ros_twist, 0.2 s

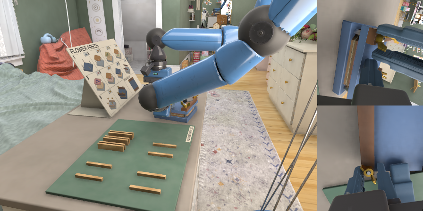R 567 -113 71, 0 0 -100, -100 2 0, 25. L 519 -104 59, -5 -90 -43, -2 -43 90, 0. Base. Camera 354 680 362, 24 -90 -36, -97 -25 -2

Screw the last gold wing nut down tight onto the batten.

right_twist: {linear: {x: 0.000, y: 0.000, z: 0.000}, angular: {x: 0.00, y: 0.00, z: 0.00}}
right_gripper: {position: 0.030}
left_twist: {linear: {x: 0.000, y: 0.000, z: 0.000}, angular: {x: 0.00, y: 0.00, z: 0.00}}
left_gripper: {position: 0.000}
cmd_vel: {linear: {x: 0.000, y: 0.000}, angular: {z: 0.00}}
